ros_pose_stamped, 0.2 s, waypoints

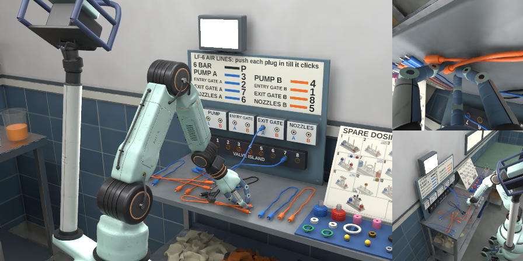R 465 -28 875, 47 -32 -82, 61 79 5, 18, tips 0 -36 145, 5 1 145, -8 5 147. Base. Camera -728 -995 1677, 67 67 -32, 70 -71 -3
pose: {position: {x: 0.4653, y: -0.0278, z: 0.8750}, orientation: {x: 0.317, y: 0.900, z: -0.076, w: 0.291}}
gripper: {position: 0.0180}
thumb: {thumb_x: 0.0000, thumb_y: -0.0362, thumb_z: 0.1449}
index: {index_x: 0.0050, index_y: 0.0014, index_z: 0.1453}
middle: {middle_x: -0.0083, middle_y: 0.0047, middle_z: 0.1471}
base: {forward: 0.0000, left: 0.0000, turn_left: 0.000}

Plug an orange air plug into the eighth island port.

pose: {position: {x: 0.4653, y: -0.0277, z: 0.8720}, orientation: {x: 0.315, y: 0.900, z: -0.075, w: 0.291}}
gripper: {position: 0.0139}
thumb: {thumb_x: 0.0000, thumb_y: -0.0342, thumb_z: 0.1469}
index: {index_x: 0.0030, index_y: 0.0024, index_z: 0.1473}
middle: {middle_x: -0.0033, middle_y: 0.0017, middle_z: 0.1471}
base: {forward: -0.0002, left: 0.0000, turn_left: 0.000}
